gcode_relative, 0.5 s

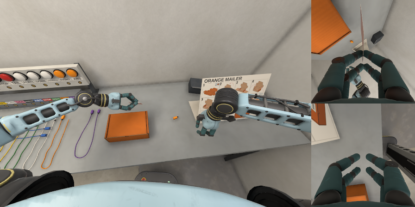R 356 -209 162, 0 0 -100, -100 0 0, 12, tips 19 -14 131, 19 14 131, -19 14 131, -19 -14 131. L 465 144 205, 37 -77 -52, 81 0 58, 0, tips 19 6 131, 19 -7 130, -19 -4 131, -19 8 131. Base. Head 4 53. Camera 130 7 653, 60 4 -80, 6 -100 0

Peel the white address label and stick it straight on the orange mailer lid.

T1 G91 G1 X-0.4 Y1.0 Z0.3 A-0.1 B0.0 C0.0 S12.1
T2 G91 G1 X-0.6 Y1.5 Z0.0 A0.0 B0.0 C0.0 S0.5
M100 (base) -51.1 83.7 8.9
